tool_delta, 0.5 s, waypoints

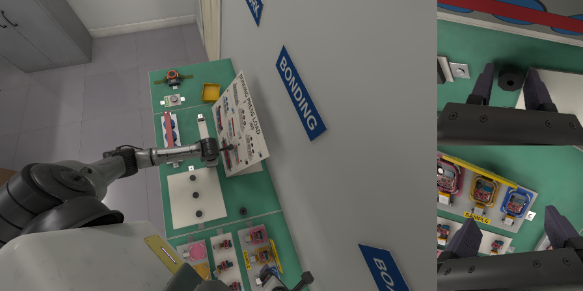R 200 728 -229, 16 98 9, 71 -5 -70, 94. L -37 829 242, 0 100 1, 19 1 -98, 46. Base. Head 41 69. Camera 845, 0 93 36, 100 0 0

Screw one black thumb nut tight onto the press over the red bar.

R500500500 L500500500500500500484 B500500500
